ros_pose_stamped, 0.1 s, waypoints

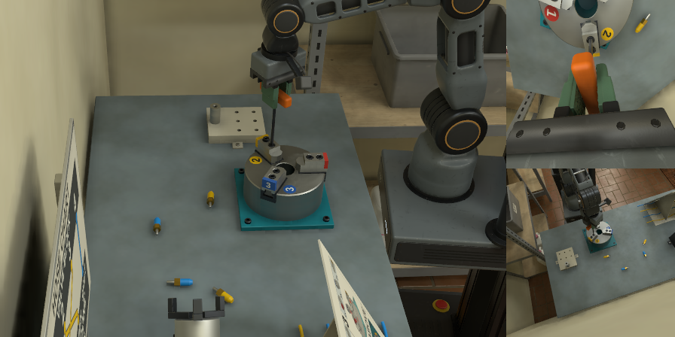R 439 84 232, 0 0 -100, 78 63 0, 17. Base. Camera 469 1470 1162, 0 -78 -63, -100 -4 5
pose: {position: {x: 0.4391, y: 0.0836, z: 0.2322}, orientation: {x: 0.430, y: 0.903, z: 0.000, w: 0.002}}
gripper: {position: 0.0174}
base: {forward: 0.0000, left: 0.0000, turn_left: 0.000}

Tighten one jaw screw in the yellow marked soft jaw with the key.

pose: {position: {x: 0.4390, y: 0.0836, z: 0.2322}, orientation: {x: 0.646, y: 0.763, z: 0.000, w: 0.002}}
gripper: {position: 0.0002}
base: {forward: 0.0001, left: 0.0000, turn_left: 0.000}
